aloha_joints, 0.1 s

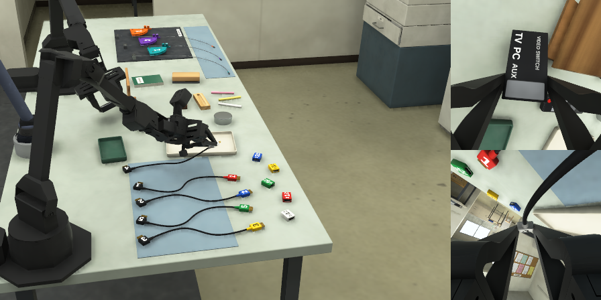R joints 43 18 119 -122 24 104, 486 -173 74, 81 28 -51, -54 70 -47, 18. L joints 73 19 97 -15 77 9, 219 121 68, 18 27 -94, 91 32 27, 51. Camera 245 -1494 827, 18 85 -50, 98 -20 2
[1.279, 0.327, 1.699, -0.263, 1.340, 0.158, 0.78, 0.746, 0.309, 2.072, -2.126, 0.422, 1.813, 0.28]

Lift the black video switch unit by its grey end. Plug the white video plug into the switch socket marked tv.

[1.257, 0.342, 1.619, -0.271, 1.248, 0.354, 0.63, 0.767, 0.275, 2.107, -2.234, 0.440, 1.699, 0.13]
